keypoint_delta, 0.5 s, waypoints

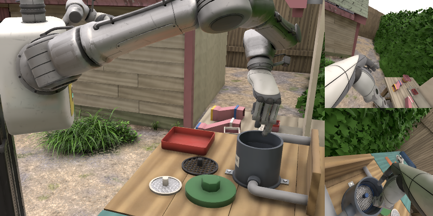R 260 381 883, -12 99 -1, 6 0 -100, 22, tips 14 24 134, 16 77 135, 7 47 80, -11 43 71. L -169 246 1625, 76 57 -32, -34 -8 -94, 104, tips 9 10 133, 25 -112 135, 7 -113 135, -11 -113 131. Base. Camera 535, 0 35 94, 100 1 0

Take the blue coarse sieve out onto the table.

R500526501502501493501501505t501504500i500496500m500500500r500500499 L500500500 B500500500
